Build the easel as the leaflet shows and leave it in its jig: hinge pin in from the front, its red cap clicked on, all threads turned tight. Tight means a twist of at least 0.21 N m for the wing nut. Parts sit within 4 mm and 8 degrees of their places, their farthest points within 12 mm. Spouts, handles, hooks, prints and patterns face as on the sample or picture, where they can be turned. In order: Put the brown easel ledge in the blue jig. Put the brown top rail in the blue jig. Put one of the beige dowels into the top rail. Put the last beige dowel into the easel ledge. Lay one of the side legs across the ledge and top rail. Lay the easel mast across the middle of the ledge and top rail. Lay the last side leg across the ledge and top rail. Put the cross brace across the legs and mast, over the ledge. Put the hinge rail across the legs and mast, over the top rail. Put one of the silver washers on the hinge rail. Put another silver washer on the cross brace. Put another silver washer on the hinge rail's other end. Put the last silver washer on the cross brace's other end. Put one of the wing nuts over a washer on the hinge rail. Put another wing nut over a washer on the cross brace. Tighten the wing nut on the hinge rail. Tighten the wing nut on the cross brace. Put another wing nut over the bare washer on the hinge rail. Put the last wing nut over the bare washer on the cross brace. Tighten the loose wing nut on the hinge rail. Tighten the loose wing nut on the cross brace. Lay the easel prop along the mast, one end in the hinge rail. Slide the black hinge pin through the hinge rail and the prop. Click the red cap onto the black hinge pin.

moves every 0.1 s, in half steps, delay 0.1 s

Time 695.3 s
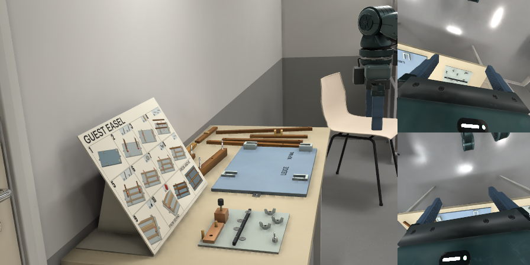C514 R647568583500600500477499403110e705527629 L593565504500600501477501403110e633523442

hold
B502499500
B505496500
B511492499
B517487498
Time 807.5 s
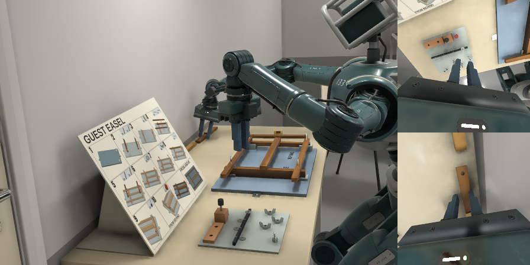C514 R500631731480598505405479525024e585565719 L523588540500600500573500568016e570565492

R519506497495484485500
R519508497497484486500
R519510497498482484500
R519512497499482482500
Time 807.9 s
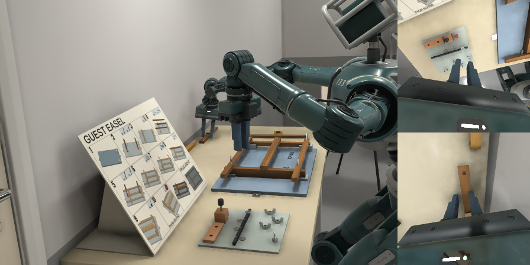C514 R503631731488599501402488514025e583567717 L523588540500600500573500568016e570564492

R521512496499482482500
R519514497498484484500
R515516500499488487500
R512516498
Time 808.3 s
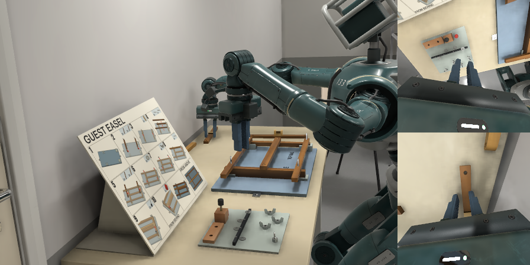C514 R506630730497600499400497503024e580568713 L523588540500600500573500568016e570565492

R506516500500498494476
R506516502
hold
hold
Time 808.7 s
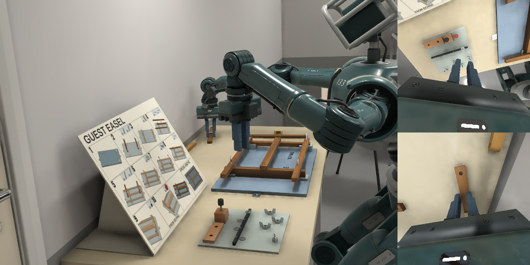C514 R507630730498600499400498502006e580568713 L523588540500600500573500568016e570565492

hold
hold
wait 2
R502518501501500498533
hold
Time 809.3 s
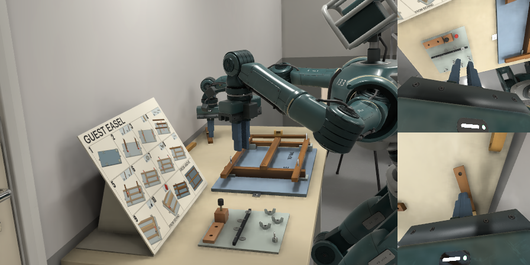C514 R507630730499600499400499502000e580568713 L523588540500600500573500568016e570565492

hold
hold
hold
hold
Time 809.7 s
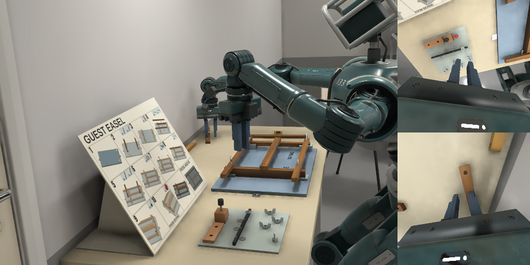C514 R507630730498600499400498502032e580568713 L523588540500600500573500568016e570565492

hold
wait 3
R502506501
R501496503501500498500
R490490503502502505500
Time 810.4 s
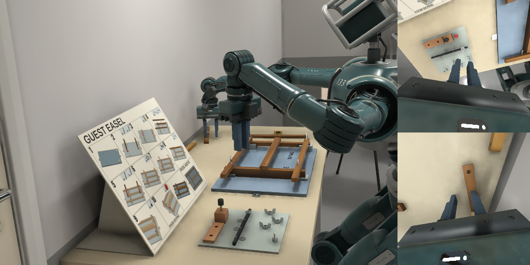C514 R507630730499600499400499502033e580568713 L523588540500600500573500568016e570565492

R480486501501504513500
R474494500500502517500
R476506501500502515500
R487516501501502509500
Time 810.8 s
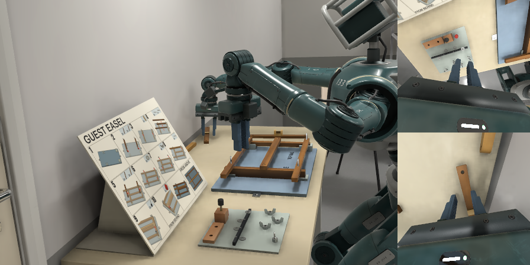C514 R503629730489599499401489504033e582567715 L523588540500600500573500568016e570565492

R496520500
R500514500
hold
hold
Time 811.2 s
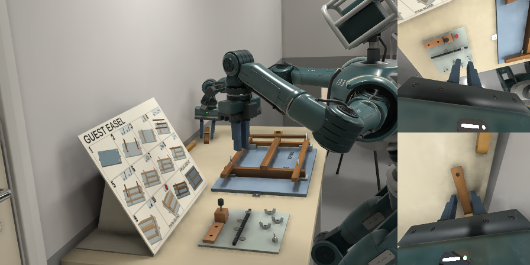C514 R501632730487599500401487504033e582568715 L523588540500600500573500568016e570565492

hold
R506502500499494497492
R511504500499488493500
R515504500500486489500
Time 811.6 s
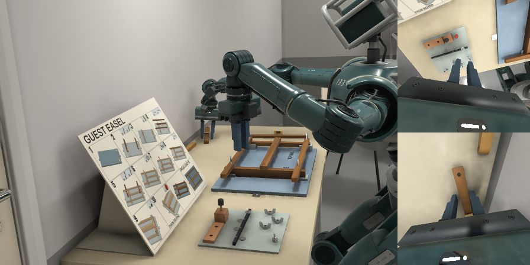C514 R503632730489599499401489500025e581568715 L523588540500600500573500568016e570565492

R518506499499484487500
R517504500501484487500
R513504499500486489500
R509502499500492494500
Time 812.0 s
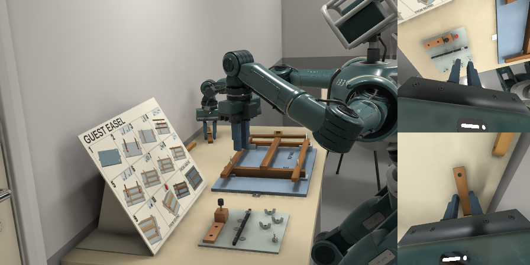C514 R506633730499600498401498488025e579570712 L523588540500600500573500568016e570565492

hold
hold
hold
R499500502500500500475
hold
